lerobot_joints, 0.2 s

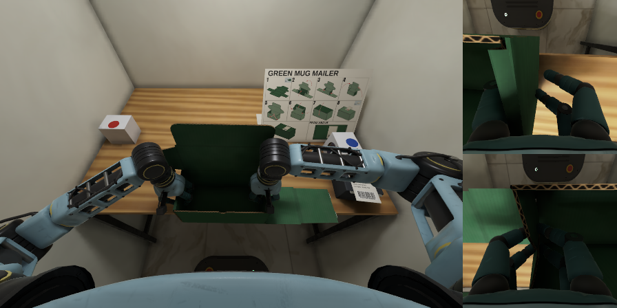R joints 64 41 -86 125 66 -90 -6, 337 -97 854, 0 0 -100, 1 100 0, 0, tips 18 -11 129, 19 1 128, -19 1 128, -19 -11 129. L joints 21 49 -43 130 53 -100 -31, 338 170 841, 0 -7 -100, -1 100 -7, 17, tips 19 13 126, 19 -20 131, -19 -21 131, -19 -2 128. Torso joints 695. Base. Head 0 54. Camera 125 0 1385, 58 0 -81, 0 -100 0
{"right_j1.pos": 64.0, "right_j2.pos": 41.1, "right_j3.pos": -86.3, "right_j4.pos": 125.0, "right_j5.pos": 66.1, "right_j6.pos": -90.2, "right_j7.pos": -6.3, "right_grip.pos": 0, "right_thumb_x.pos": 17.9, "right_thumb_y.pos": -11.2, "right_thumb_z.pos": 128.8, "right_index_x.pos": 18.6, "right_index_y.pos": 0.8, "right_index_z.pos": 127.7, "right_middle_x.pos": -18.6, "right_middle_y.pos": 0.8, "right_middle_z.pos": 128.3, "right_ring_x.pos": -18.6, "right_ring_y.pos": -11.3, "right_ring_z.pos": 129.5, "left_j1.pos": 21.4, "left_j2.pos": 49.0, "left_j3.pos": -43.5, "left_j4.pos": 130.1, "left_j5.pos": 53.2, "left_j6.pos": -99.6, "left_j7.pos": -30.6, "left_grip.pos": 15, "left_thumb_x.pos": 18.5, "left_thumb_y.pos": 13.1, "left_thumb_z.pos": 126.4, "left_index_x.pos": 18.6, "left_index_y.pos": -20.2, "left_index_z.pos": 131.5, "left_middle_x.pos": -18.6, "left_middle_y.pos": -21.0, "left_middle_z.pos": 131.5, "left_ring_x.pos": -18.6, "left_ring_y.pos": -2.3, "left_ring_z.pos": 128.5, "t1.pos": 695.4, "forward.pos": 0.0, "left.pos": 0.0, "turn_left.pos": 0.0, "pan.pos": 0.0, "tilt.pos": 54.3}

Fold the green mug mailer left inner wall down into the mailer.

{"right_j1.pos": 63.9, "right_j2.pos": 38.2, "right_j3.pos": -86.5, "right_j4.pos": 123.3, "right_j5.pos": 65.8, "right_j6.pos": -90.4, "right_j7.pos": -5.5, "right_grip.pos": 0, "right_thumb_x.pos": 17.9, "right_thumb_y.pos": 15.0, "right_thumb_z.pos": 112.7, "right_index_x.pos": 19.6, "right_index_y.pos": -34.1, "right_index_z.pos": 94.8, "right_middle_x.pos": -17.6, "right_middle_y.pos": -35.1, "right_middle_z.pos": 94.3, "right_ring_x.pos": -17.6, "right_ring_y.pos": 29.0, "right_ring_z.pos": 97.4, "left_j1.pos": 20.3, "left_j2.pos": 52.1, "left_j3.pos": -41.8, "left_j4.pos": 130.6, "left_j5.pos": 55.0, "left_j6.pos": -98.0, "left_j7.pos": -33.0, "left_grip.pos": 2, "left_thumb_x.pos": 18.5, "left_thumb_y.pos": 13.2, "left_thumb_z.pos": 126.4, "left_index_x.pos": 18.6, "left_index_y.pos": 3.5, "left_index_z.pos": 121.5, "left_middle_x.pos": -18.6, "left_middle_y.pos": 4.9, "left_middle_z.pos": 120.4, "left_ring_x.pos": -18.6, "left_ring_y.pos": -38.2, "left_ring_z.pos": 92.5, "t1.pos": 695.2, "forward.pos": 0.0, "left.pos": 0.0, "turn_left.pos": 0.0, "pan.pos": 0.1, "tilt.pos": 54.2}
